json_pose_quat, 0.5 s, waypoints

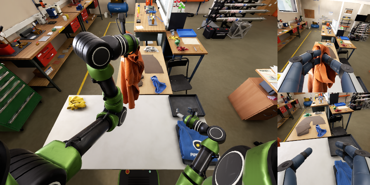R 461 -310 401, 86 -1 -50, -2 -100 -1, 60, tips 0 -39 145, 12 38 146, -12 38 146. L 579 35 821, 95 -2 -31, -3 -100 0, 0, tips 0 3 144, 12 -14 146, -12 -12 146. Base. Head 0 52. Camera 112 -9 1042, 62 0 -79, 0 -100 0
{"right": {"position": [0.461, -0.310, 0.401], "rotation": [0.000, 0.867, -0.009, 0.498], "gripper": 0.060, "thumb": [0.000, -0.039, 0.145], "index": [0.012, 0.038, 0.146], "middle": [-0.012, 0.038, 0.146]}, "left": {"position": [0.579, 0.035, 0.821], "rotation": [0.007, 0.810, -0.010, 0.586], "gripper": 0.000, "thumb": [0.000, 0.003, 0.144], "index": [0.012, -0.014, 0.146], "middle": [-0.012, -0.012, 0.146]}, "base": [0.000, 0.000, 0.000], "head": [0.001, 0.902]}

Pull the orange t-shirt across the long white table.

{"right": {"position": [0.459, -0.306, 0.403], "rotation": [0.002, 0.867, -0.009, 0.499], "thumb": [0.000, -0.039, 0.146], "index": [0.012, 0.039, 0.146]}, "left": {"position": [0.577, 0.041, 0.821], "rotation": [0.008, 0.809, -0.010, 0.587], "thumb": [0.000, -0.025, 0.125], "index": [0.012, 0.007, 0.136], "middle": [-0.012, 0.013, 0.134]}, "head": [0.000, 0.903]}
